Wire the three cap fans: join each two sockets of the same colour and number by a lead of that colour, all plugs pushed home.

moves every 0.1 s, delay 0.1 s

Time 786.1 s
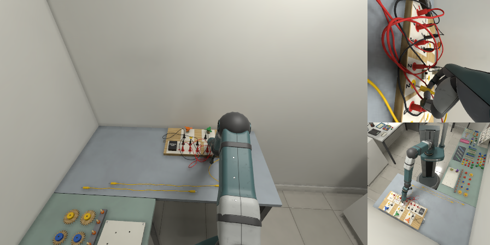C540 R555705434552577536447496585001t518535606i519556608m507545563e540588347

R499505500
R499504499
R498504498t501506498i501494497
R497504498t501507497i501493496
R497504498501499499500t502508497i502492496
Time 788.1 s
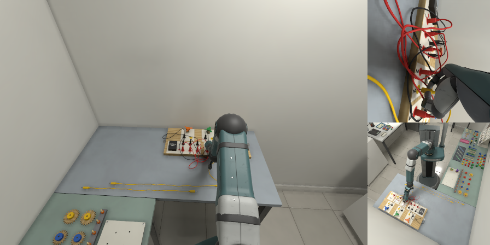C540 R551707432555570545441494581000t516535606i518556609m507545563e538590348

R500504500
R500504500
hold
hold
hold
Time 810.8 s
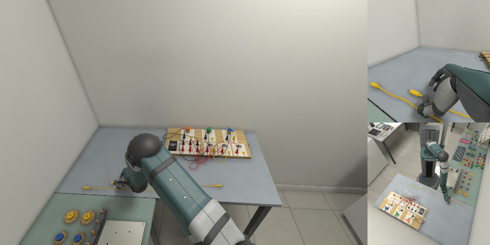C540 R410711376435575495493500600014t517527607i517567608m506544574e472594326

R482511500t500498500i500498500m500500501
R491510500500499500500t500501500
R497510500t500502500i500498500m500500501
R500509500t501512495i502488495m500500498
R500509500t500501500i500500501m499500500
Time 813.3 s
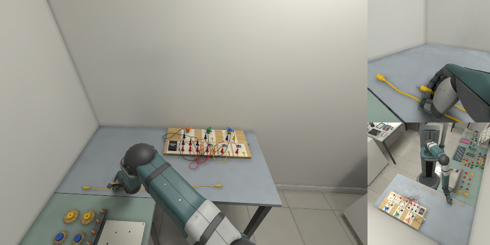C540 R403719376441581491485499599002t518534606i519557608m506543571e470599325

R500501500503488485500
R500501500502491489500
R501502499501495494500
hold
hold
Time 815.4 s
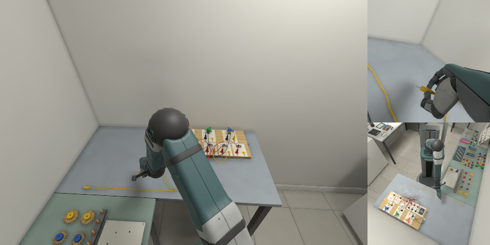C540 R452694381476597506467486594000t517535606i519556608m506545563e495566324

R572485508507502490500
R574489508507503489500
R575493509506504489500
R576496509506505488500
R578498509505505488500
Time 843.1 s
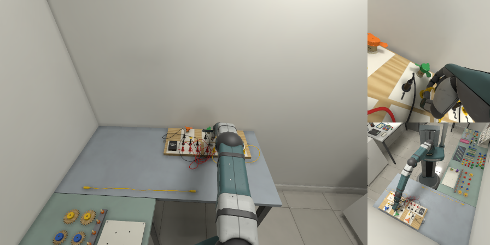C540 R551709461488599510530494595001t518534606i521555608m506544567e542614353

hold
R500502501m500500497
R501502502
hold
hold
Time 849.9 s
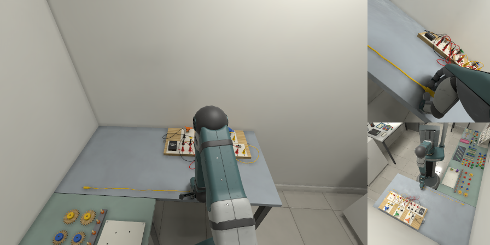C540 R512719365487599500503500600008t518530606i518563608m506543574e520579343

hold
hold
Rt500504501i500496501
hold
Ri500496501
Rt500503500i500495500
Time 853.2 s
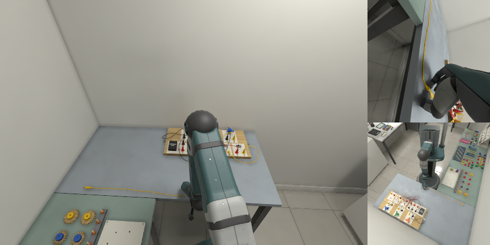C540 R513718366535586537428500569001t518534605i519557607m507543570e514584344

R501500500t501510496i502491496
R501490499t501510495i502490495m500500497
R500478501500501501500i501490495m500500497
R499466510500506505500t501506497i500493497m500500497
R499461520500512511500t500503498i499496498m500500497
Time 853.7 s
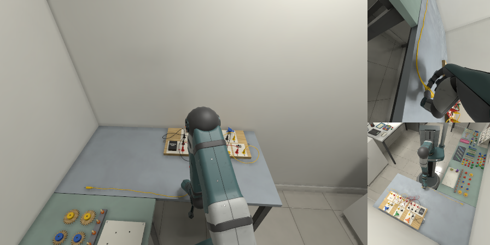C540 R512710368534587536430498571000t518535606i519557607m507543565e515575340

R498460532499519518500m500501498
R497461540499523523500t500504498
R497465543500524525500m500501499
R497472543501524526500t501505498i501495498
R497480544500524526500t501506497i501494497
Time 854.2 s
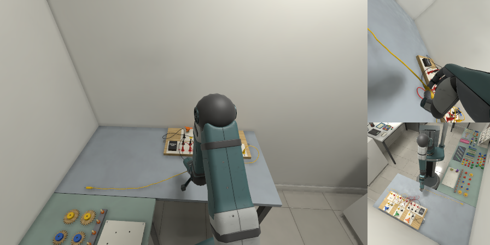C540 R510692387509596526468478592001t518535606i519557608m507545563e521561330

R497487544500523527500t501507497i501493497
R498493543501523527500t501508497i502492496
R498497543501523528500t501509496i502491495
R498499543501522528500t501510495
R497500543502521529500i501491494
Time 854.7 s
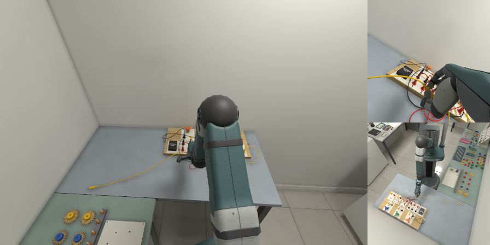C540 R507688410473592530520475595000t518535606i519556608m507545563e522566334

R497500542502521529500t501511495i501490494
R498500543502520529500
R499501545502519529500
R500502549501517527500
R505505555501513519500
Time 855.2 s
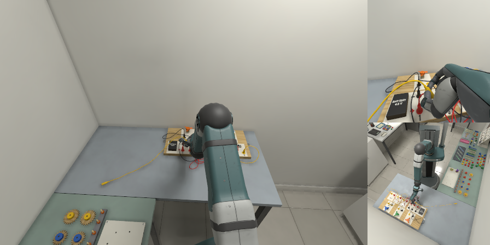C540 R504687434444569546559494580000t518535606i519556608m507545563e522578343

R510508561501509511500
R514510562501505504500
R515512558501503501500
R513519543500502500500
R509526526
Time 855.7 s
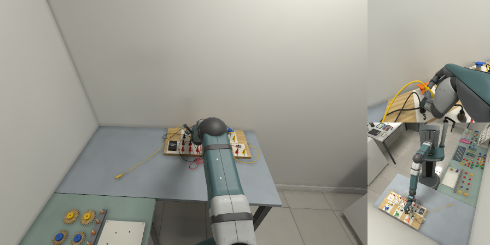C540 R508693463442563552567501574000t518535606i519556608m507545563e525600351

R505528512
R503525504501500499500
R502516500t502509496i502491495
Rt501506498i501494497
Rt500505498
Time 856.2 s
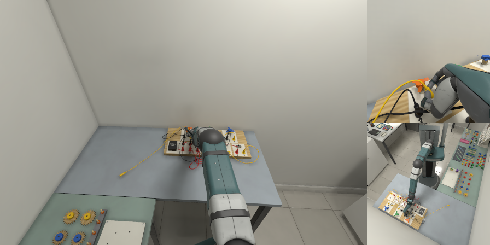C540 R509703466443563553568500574000t518535606i519556608m507545563e525611353

Ri501495497
hold
R500503501
R500507502501499499500
R500508501
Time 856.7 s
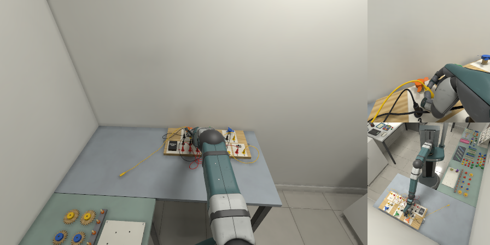C540 R510704467443563553567499574001t517535606i519557608m507545563e525612354

R500507500
R500505499
R501505499500500500500
R501504499
R502504499i501494497
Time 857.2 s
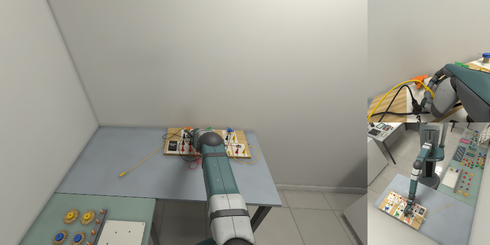C540 R510707466443563553567498574001t517535606i519556608m507545563e525615354

R502502499
R502501498499499498500
R503500497497498495500t501507497i501493497
R504500497495497493500t501508496i501492496
R504500496495496492500t500509495i501491495
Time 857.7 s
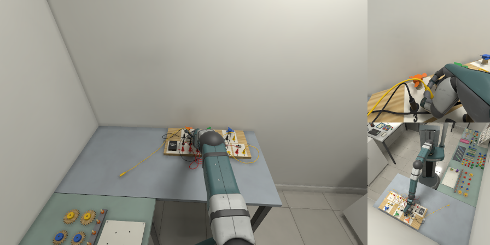C540 R511707465446568549565497576001t519535606i519556608m507545563e526613354

R504500497495495491500t500510495i501490495
R503500497493493489500t500512494i502489494
R503500498491490486500
R502500499491486482500
R502499501491485481500
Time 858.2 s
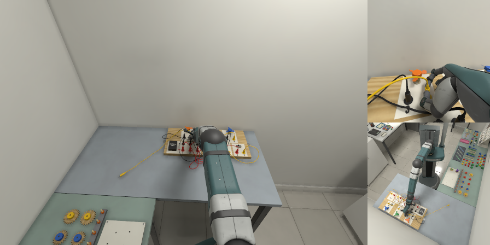C540 R513708463457585531551494586000t518535606i525555608m507545563e527610354

R501500502494489488500
R500501502
R500501502500499499500
R500501502
hold
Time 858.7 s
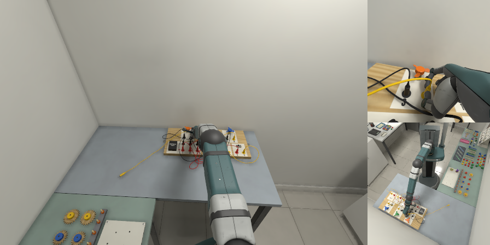C540 R513709463464591523542494590000t516535606i526554608m507545563e526611354

hold
hold
hold
R500500503
R500500504
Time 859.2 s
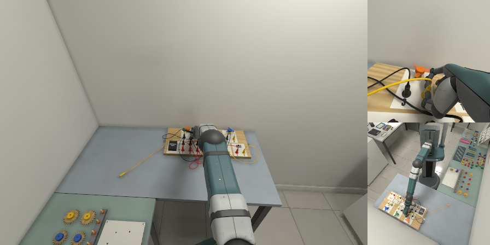C540 R513709463464591522542494591000t516535606i526554608m507545563e526611354

hold
hold
hold
Rt503519489i496486490m500500501
R501501502t505527481i498479483
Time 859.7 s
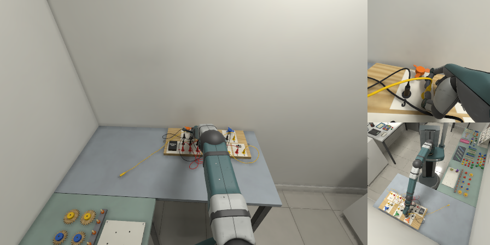C540 R513709464464591522542494591000t516535606i524554608m507545563e526612354

R500503502t506528480i500477481
R501506501i503475479
R501509500i505474477m500500499
R501511500t508529480
R501513501
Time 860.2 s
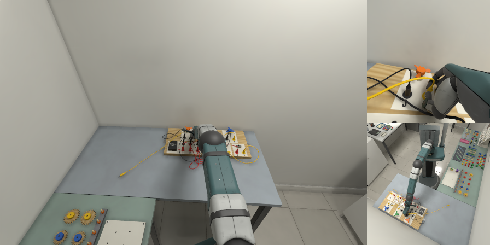C540 R513710464464590523542494591000t515535606i519556610m507545563e526613354

R502513501
R502513501
R502513500
R503513500
hold
hold
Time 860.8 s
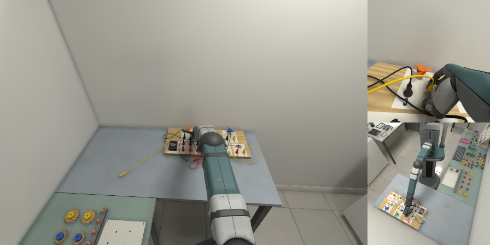C540 R513710465464590524542493591001t515535606i519556609m507545563e527614355

R503507500t506527482i504476480m500500501
R503502500t504515492i502487490m500499505
R503501500t503501498i500502497m500499506
R502501500t502495501i499508499m500498508
R501500501499498498500t501494501i498509499m500500507
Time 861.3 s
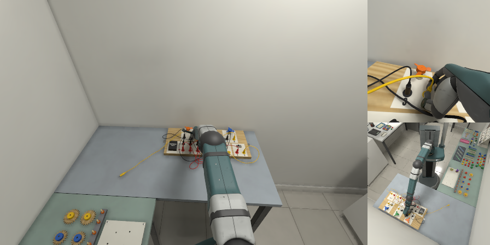C540 R513711463464591522542494591002t518534606i519558607m507543569e526613354

R499499501498495495500t500494501i498508500
R497499500498493493500t500496500i499503500m500501503
R497499499498493493500t500500499i499500500
R497499499498493494500i500499500
R498500500498493494500t499502499i500499500
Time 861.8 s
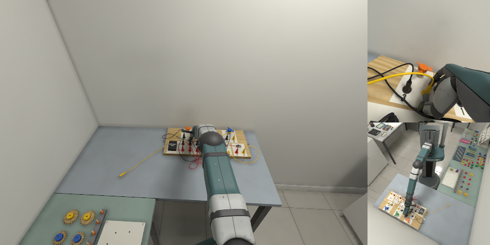C540 R513710463472595516531494595011t518528607i517565608m507543574e526614354

hold
R501500500
R502500500500500500500
hold
Rt500504500i500495500
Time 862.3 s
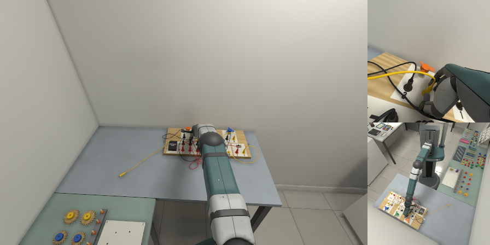C540 R513711463475596514527494596010t517529606i518565608m507543574e526615354

hold
R500501501i501495500
Rt501502500i501495500
Rt500502500i500495500
Rt500497500i500495500
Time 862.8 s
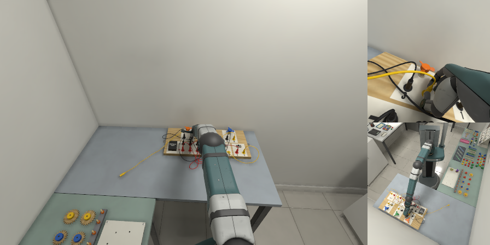C540 R513711463475596514527494596002t518533606i518558608m507544574e526615354

Rt500501499i500497498
Rt501506497i502493496m500500497
Rt501511495i502491494
Rt501511495i502490494m500500497
Rt501511495m500500497
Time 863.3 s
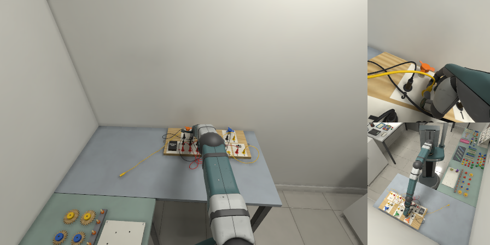C540 R513711463475596514527494596001t518534606i519556608m507544571e526615354

R501499500t501514493i502487492m500500497
R501495500t503522486i505480485m500500497
R500489500t504527481i506475480m500500497
R500484501500500500500i505475479m500500497
R500481500t504528480i506474478m500500497
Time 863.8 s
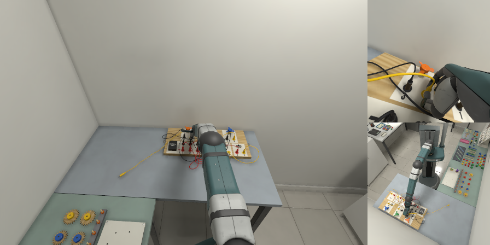C540 R513708463475596513527494596001t517534607i518556609m507544567e526612353

R500482500500499499500t504529479m500500497
R499488500499498498500
R498493501499494495500
R497499500499489490500i507473477m500501499
R496503500498484486500
